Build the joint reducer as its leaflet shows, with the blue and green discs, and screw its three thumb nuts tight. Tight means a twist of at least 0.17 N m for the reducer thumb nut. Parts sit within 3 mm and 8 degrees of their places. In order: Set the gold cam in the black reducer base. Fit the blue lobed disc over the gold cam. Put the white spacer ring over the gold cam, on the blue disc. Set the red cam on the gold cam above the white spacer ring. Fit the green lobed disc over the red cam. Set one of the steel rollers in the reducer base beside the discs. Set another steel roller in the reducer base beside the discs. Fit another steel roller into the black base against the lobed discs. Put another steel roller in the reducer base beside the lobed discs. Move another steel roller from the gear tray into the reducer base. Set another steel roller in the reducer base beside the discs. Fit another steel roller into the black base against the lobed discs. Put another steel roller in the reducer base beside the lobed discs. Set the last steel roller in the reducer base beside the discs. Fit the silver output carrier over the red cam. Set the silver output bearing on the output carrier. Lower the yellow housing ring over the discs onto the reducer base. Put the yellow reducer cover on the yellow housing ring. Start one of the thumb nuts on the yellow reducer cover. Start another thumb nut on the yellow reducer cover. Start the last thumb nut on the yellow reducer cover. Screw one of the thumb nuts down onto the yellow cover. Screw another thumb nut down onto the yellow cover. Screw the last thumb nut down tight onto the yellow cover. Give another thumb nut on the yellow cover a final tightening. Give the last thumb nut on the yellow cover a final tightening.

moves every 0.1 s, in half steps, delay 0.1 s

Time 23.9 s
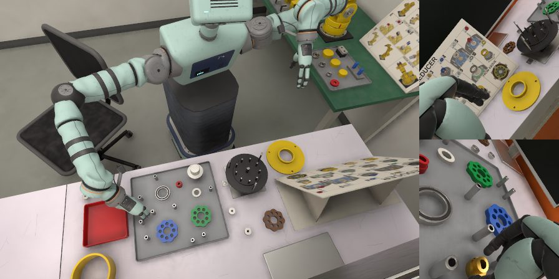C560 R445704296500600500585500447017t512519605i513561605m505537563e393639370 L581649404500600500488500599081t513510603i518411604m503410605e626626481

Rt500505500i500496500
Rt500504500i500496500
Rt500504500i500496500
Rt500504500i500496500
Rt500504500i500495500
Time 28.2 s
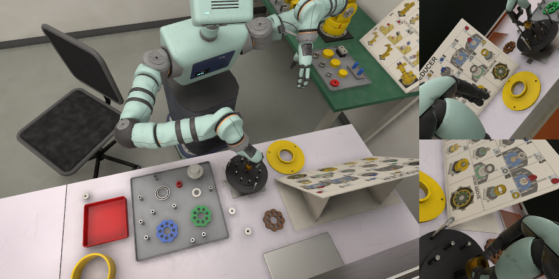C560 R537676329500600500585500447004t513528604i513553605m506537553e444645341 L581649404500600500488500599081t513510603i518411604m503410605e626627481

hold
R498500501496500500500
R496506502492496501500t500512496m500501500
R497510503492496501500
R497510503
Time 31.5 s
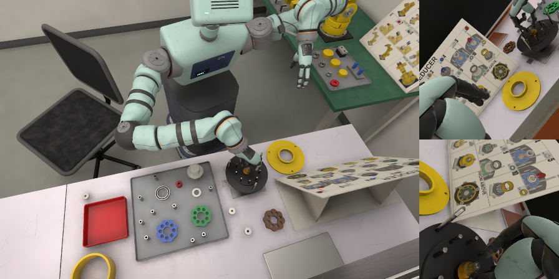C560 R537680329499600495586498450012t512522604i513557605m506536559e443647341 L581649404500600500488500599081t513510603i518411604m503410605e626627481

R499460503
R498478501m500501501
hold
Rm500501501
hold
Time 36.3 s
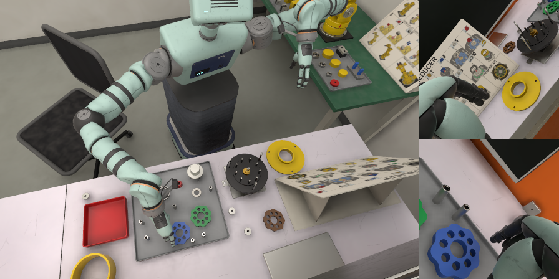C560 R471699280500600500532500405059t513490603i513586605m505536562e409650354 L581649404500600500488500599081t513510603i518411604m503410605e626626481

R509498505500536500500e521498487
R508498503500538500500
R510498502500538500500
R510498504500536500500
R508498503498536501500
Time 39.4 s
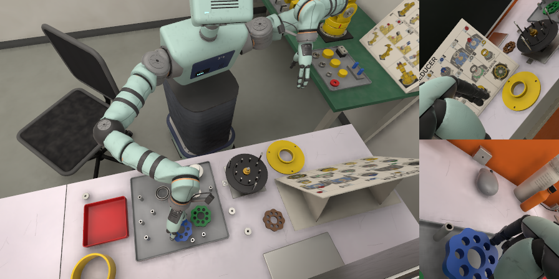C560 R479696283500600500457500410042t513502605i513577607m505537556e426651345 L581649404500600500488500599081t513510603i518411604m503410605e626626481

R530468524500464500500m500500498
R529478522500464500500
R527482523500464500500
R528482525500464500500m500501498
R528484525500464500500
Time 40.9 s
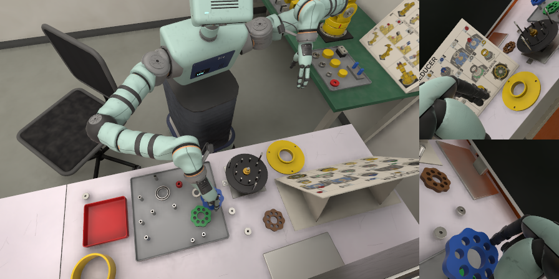C560 R504681302500600500556500417043t513502605i513577607m505538553e421648347 L581649404500600500488500599081t513510603i518411604m503410605e626627481

R528482525500464500500
R530482524500464500500
R527484523500464500500
R527484523502464499500
R530484524502464499500
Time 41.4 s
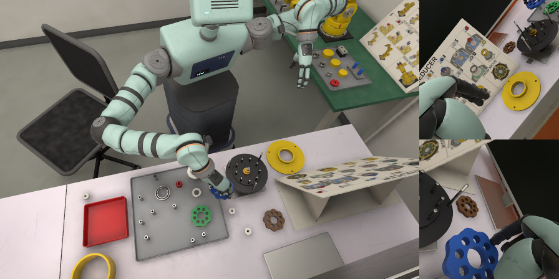C560 R512678308500600499581500442043t513502605i513577607m505538553e425649345 L581649404500600500488500599081t513510603i518411604m503410605e626627481

R530482524500464500500
R528482525500464500500
R528484525500464500500
R528484525500464500500
R530482524500464500500
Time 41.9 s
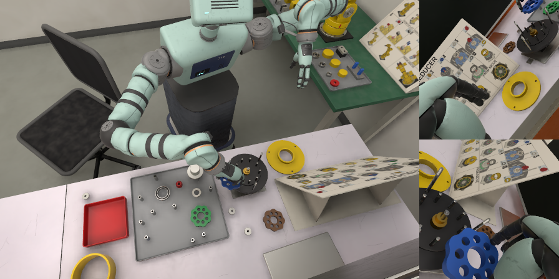C560 R521674314500600500596500473043t513502605i513577607m505538553e431650343 L581649404500600500488500599081t513510603i518411604m503410605e626627481

R530482524499464498500
R528484525499464498500
R528486525500464500500
R528490525500464500500
R528494525500464500500
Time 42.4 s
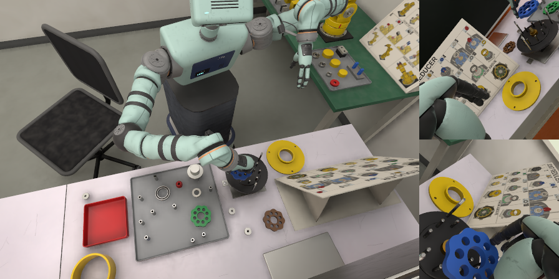C560 R529670321500600499600500508043t513502605i513577607m505538553e441651341 L581649404500600500488500599081t513510603i518411604m503410605e626627481

R527502523500464500500
R526522521500466500500
R524538520500470500500
R515544515500482500500
R506542508500492500500
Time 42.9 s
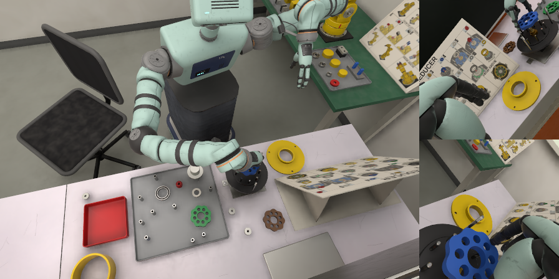C560 R537677326500600500592500538043t513502605i513577607m505538553e452655341 L582649404500600500488500599081t513510603i518411604m503410605e626627481

R499524503
hold
hold
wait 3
R496498502
hold
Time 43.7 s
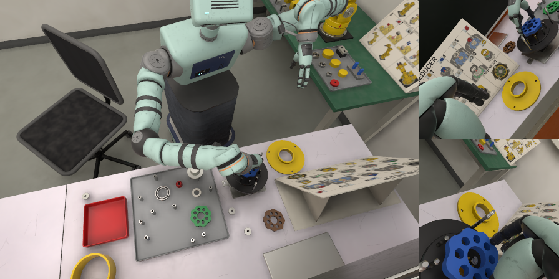C560 R537681327500600500592500540043t513502605i513577607m505538553e453659341 L582649404500600500488500599081t513510603i518411604m503410605e626627481

R496496502
hold
hold
R501506497503496503500
R502514495507492506500
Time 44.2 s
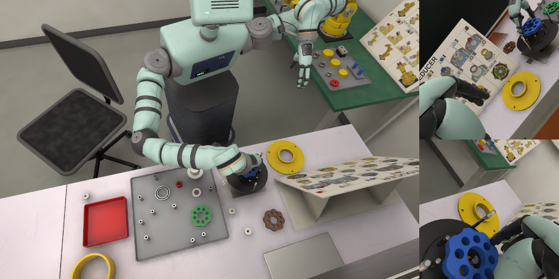C560 R537682326500600500592500540043t513502605i513577607m505538553e452659341 L581649404500600500488500599081t513510603i518411604m503410605e626627481

R501520497504494505500
R500520500
R498514501
R498506501
R498502501
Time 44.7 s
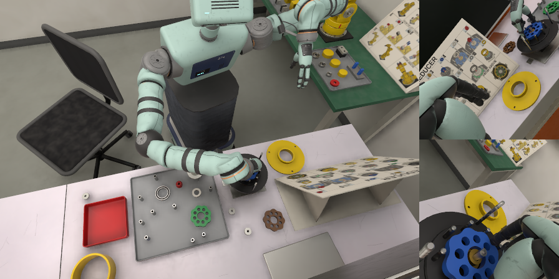C560 R537687326497600503590501544043t513502605i513577607m505538553e455661341 L581649404500600500488500599081t513510603i518411604m503410605e626627481

R499500503
hold
R497498503
R494498502
hold
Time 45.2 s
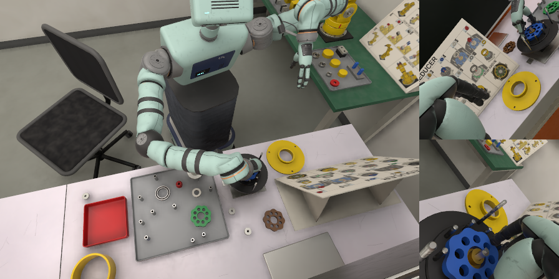C560 R537688326497600503590501544043t513502605i513577607m505538553e455662341 L582649404500600500488500599081t513510603i518411604m503410605e626627481

R498498501
hold
hold
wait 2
R499502503
R499506503
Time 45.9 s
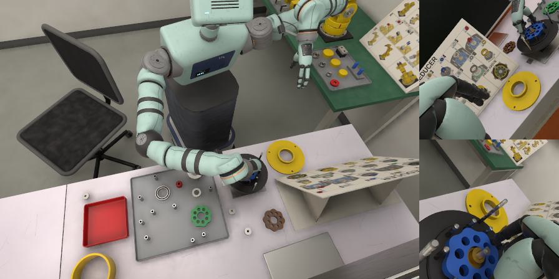C560 R537688326497600503590501544043t513502605i513577607m505538553e455662341 L582649404500600500488500599081t513510603i518411604m503410605e626627481

R498504501
hold
hold
hold
R499498503
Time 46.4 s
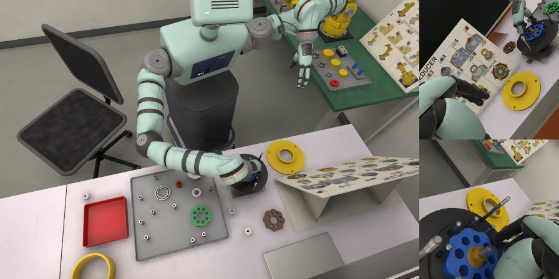C560 R537690326497600503590501544043t513502605i513577607m505538553e455663341 L582649404500600500488500599081t513510603i518411604m503410605e626627481

hold
R497496503
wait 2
R498498501500498500500t500514500i500486501
Rt500505500i500495500
R499496503t500499500i500501500
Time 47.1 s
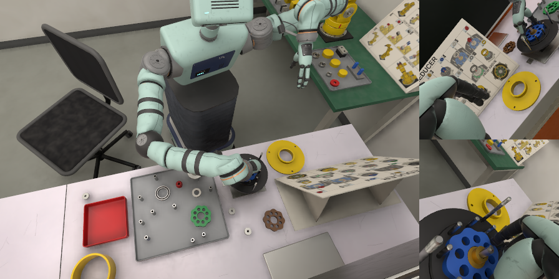C560 R537690326497600503590501544043t513502605i513577607m505538553e455663341 L581649404500600500488500599081t513510603i518411604m503410605e626627481

Rt500499500i500501500
hold
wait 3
R498496501t500501501
R498490501
R499470503
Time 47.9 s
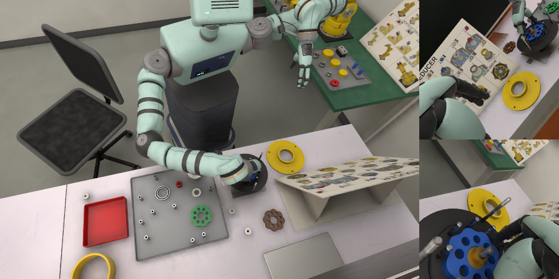C560 R537689326497600503590501544047t513499605i513579606m505538553e455663341 L582649404500600500488500599081t513510603i518411604m503410605e626627481

R496448502
R496432502t500499500i501500500m500500502
R499424503t500497499i500503499m500500505
R499434503t500496499i500504499m500498506
R498452501m500499506
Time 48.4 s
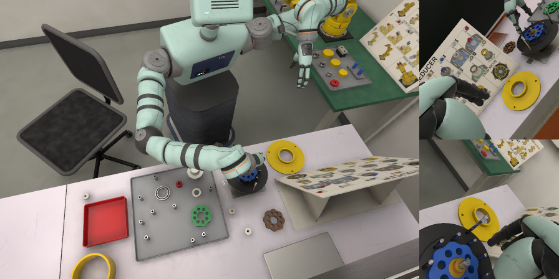C560 R537676326497600503590501544047t513499606i513579606m505537555e456654341 L581649404500600500488500599081t513510603i518411604m503410605e626627481

R498472501t500497499i500503499m500500505
hold
Ri500501500
Rm500500501
R496496502500502500500t500503500i500495500
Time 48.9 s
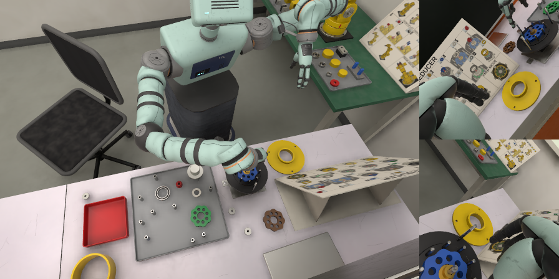C560 R537669326497600503590501544053t513495604i513584605m505537562e458650341 L582649404500600500488500599081t513510603i518411604m503410605e626627481

R487490501500506500500t500508500i500490500
R475486498499512498500t500512500i500488500
R457504492497522499500t500511500i500490500
R442526486498528501500t500504500i500495500
R437536483500532500500t500504500i500497500
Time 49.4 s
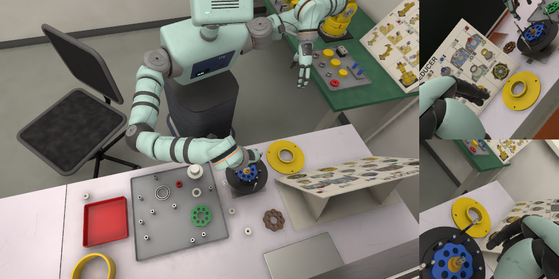C560 R531670324498600502595502532034t513507605i513570605m505537562e450651340 L582649404500600499488500599081t513510603i518411604m503410605e626627481

R437538485499532498500t500501500i500498500
R435540486497532499500t500508500i500491500m500500499
R435538486498532501500t500502500i500499500m500500501
R437536485500532500500i500502500
R437538485499532498500m500500501
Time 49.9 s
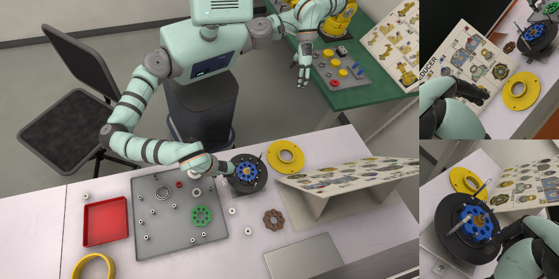C560 R513681320499600501600501502027t513512605i513565606m505537562e428656344 L581649404500600500488500599081t513510603i518411604m503410605e626627481

R437538485499532498500
R437538485500532500500
R437538485498532501500
R442538486498530501500
R457534492500522500500
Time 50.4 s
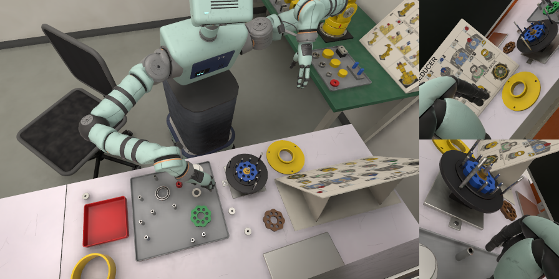C560 R496693315500600500596500471030t513510605i513569605m505537563e410656353 L581649404500600500488500599081t513510603i518411604m503410605e626627481

R474528496500512500500
R488516498500506500500
hold
hold
hold
hold
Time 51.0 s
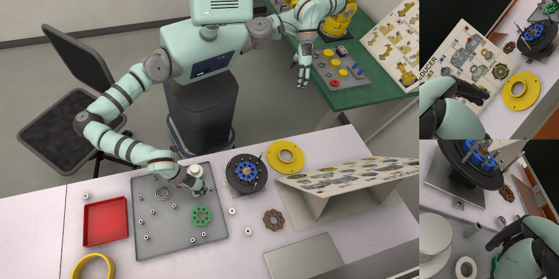C560 R491698314500600500593500463030t513510605i513569605m505537563e405656356 L581649404500600500488500599081t513510603i518411604m503410605e626627481

hold
R502496504
hold
R501498502
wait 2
R498514501
R498532501
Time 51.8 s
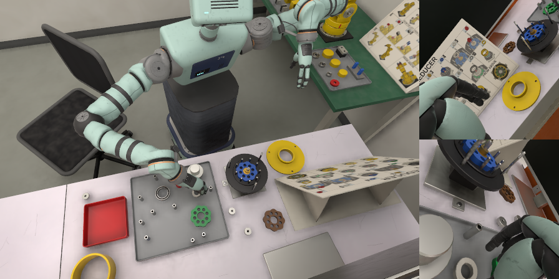C560 R492698314500600500593500463030t513510605i513569605m505537563e405656356 L581649404500600500488500599081t513510603i518411604m503410605e626627481

R498536501
R501528502
R499514503
R499502503
hold
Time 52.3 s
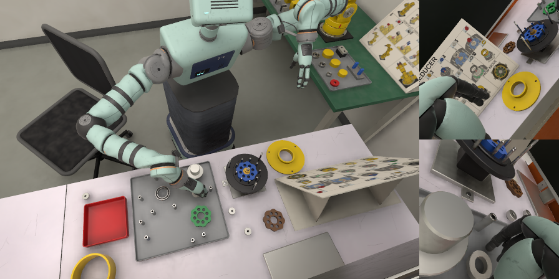C560 R492706314500600500593500463030t513510605i513569605m505537563e405660356 L581649404500600500488500599081t513510603i518411604m503410605e626627481

hold
Rt500503500i500497500
R499500503500498500500t500505500i500495500
hold
Rt500505500i500495500
R500500500t500505500i500495500
Ri500495500
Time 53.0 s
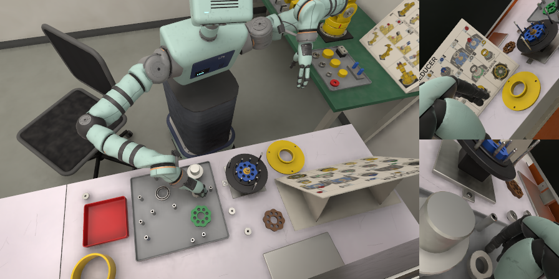C560 R492706315500600500593500463025t512513605i513566605m505537563e405660356 L581649404500600500488500599081t513510603i518411604m503410605e626627481

R498500501t500505500i500495500
R498500501500502500500t500505500i500494500
R498498501t500505500i500494500
R499494503t500505500i500494500
R501476502t500503499i500496499
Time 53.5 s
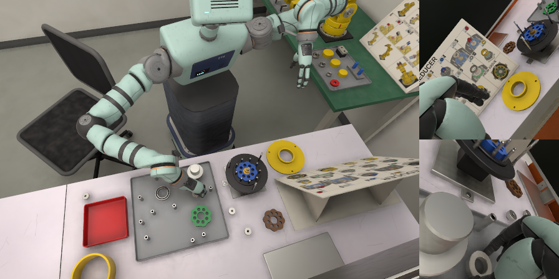C560 R492706314500600500593500463018t513517605i512560606m505537563e405660356 L581649404500600500488500599081t513510603i518411604m503410605e626627481

R506452504t501507498i501493498m500500498
R523436512500498500500t501511497i502489497m500500497
R542430517t501512497i502489497
R561430520500496500500m500500497
R571432524500494500500t501511498m500500497
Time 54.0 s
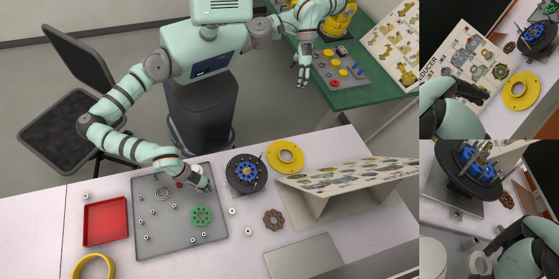C560 R497694316500600500593500463016t513519604i513558605m505537560e409656354 L581649404500600500488500599081t513510603i518411604m503410605e626627481

R574434525
R574434525499496498500m500500497
R574432527499494498500
R574434527
R577444528500496500500m500500498
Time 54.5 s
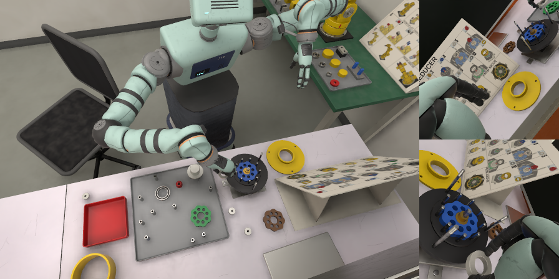C560 R517676322500600500595500468016t513519604i513558605m505537556e427652345 L581649404500600500488500599081t513510603i518411604m503410605e626627481

R577460528499494498500
R564504523497496499500
R545544518497496499500m500501498
R522554510499498498500
R506544504
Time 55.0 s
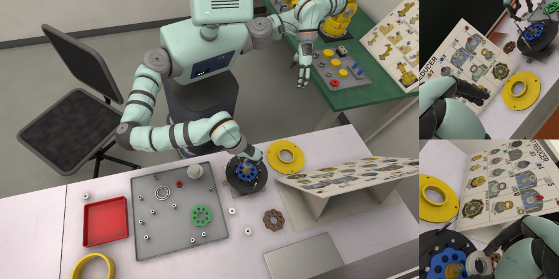C560 R536673328499600500596501472016t513519604i513558605m505537554e444651341 L582649404500600500488500599081t513510603i518411604m503410605e626627481

R498524501
hold
hold
hold
hold
hold
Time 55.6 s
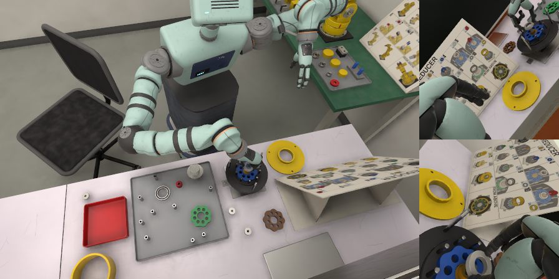C560 R537680329500600500596500472016t513519604i513558605m505538553e444655341 L582649404500600500488500599081t513510603i518411604m503410605e626627481

hold
R496498502
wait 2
Rt502512498
hold
R498502501
R501510502498500501500
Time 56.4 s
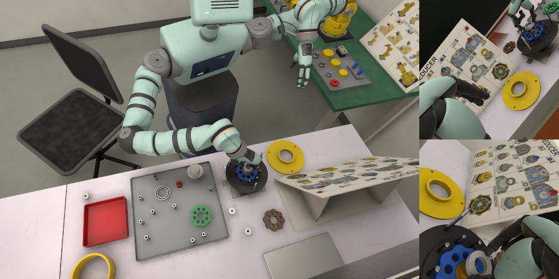C560 R537680328500600500596500472016t513519605i513558605m505538553e444655341 L582649404500600500488500599081t513510603i518411604m503410605e626627481

R501516502
R499518503
R498516501
R499510498
R500502500
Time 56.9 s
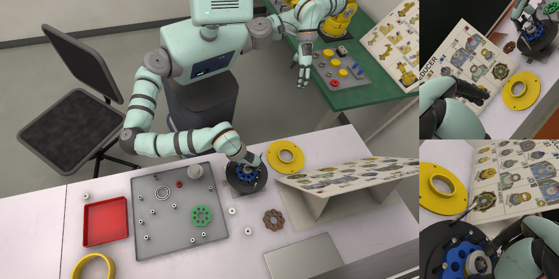C560 R537685328500600499596500472016t513519605i513558605m505538553e443657341 L582649404500600500488500599081t513510603i518411604m503410605e626627481

R499500503
hold
R497498503
R497498503
R496498502
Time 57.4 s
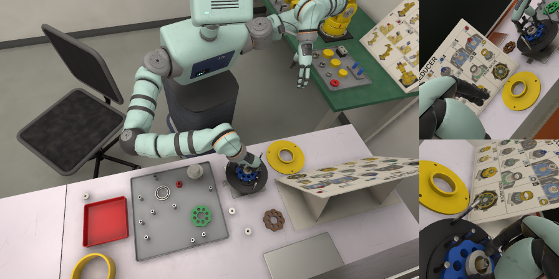C560 R537686329500600499596500472016t513519605i513558605m505538553e443658341 L582649404500600500488500599081t513510603i518411604m503410605e626627481

hold
R498498501
hold
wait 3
R499502503
R499506503
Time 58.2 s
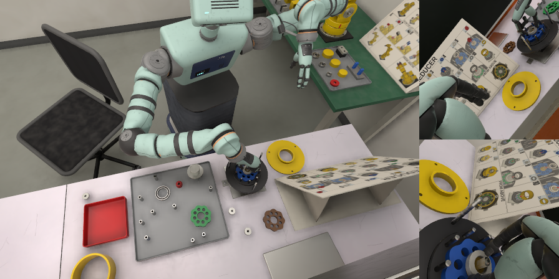C560 R537686328500600499596500472016t513519605i513558605m505538553e443658341 L581649404500600500488500599081t513510603i518411604m503410605e626627481

hold
R498498501
hold
hold
Rt501509498i500492498
Rt501503500i500497500
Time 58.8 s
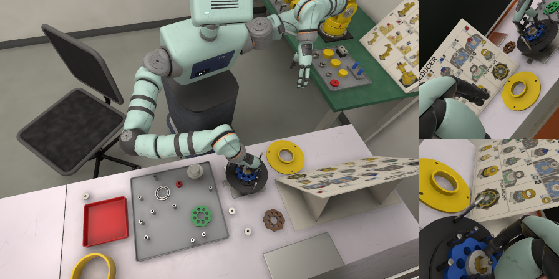C560 R537687328500600499596500472016t513519605i513558605m505538553e443659341 L581649404500600500488500599081t513510603i518411604m503410605e626627481

Rt500499500i500501500
Rt500499500i501501500
Rt500498500i501502500
R498498501500498500500t500498500i500502500
R498496501t500496500i500504500
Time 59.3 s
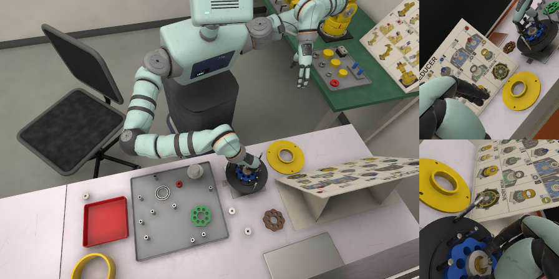C560 R537687328500600499596500472020t513517605i514561605m505538553e443659341 L581649404500600500488500599081t513510603i518411604m503410605e626627481

R499490503i500504500
R498468501500502500500t500497500m500499502
R492444501i500501500m500500505
R471430499499498498500m500500505
R451432497500496500500t500500499m500500505
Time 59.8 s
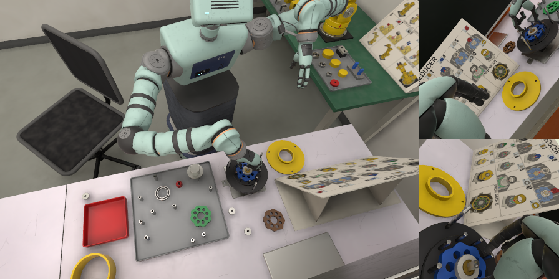C560 R536679328500600499596500472025t513513605i513565605m505537556e443655341 L582649404500600500488500599081t513510603i518411604m503410605e626627481

R426464494500494500500i499500500m500500505
R407498491500492500500m500499504
R399524488503490501500
R400536490503490501500t500500501
R403540491501492502500
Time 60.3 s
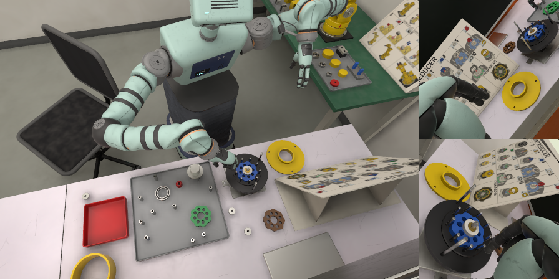C560 R514676326500600499598499479025t513513604i512565605m505536562e424652345 L581649404500600500488500599081t513510603i518411604m503410605e626627481

R402542489501492502500
R402542489503492501500
R403540491503492501500
R405540490501492502500
R412538492501492502500
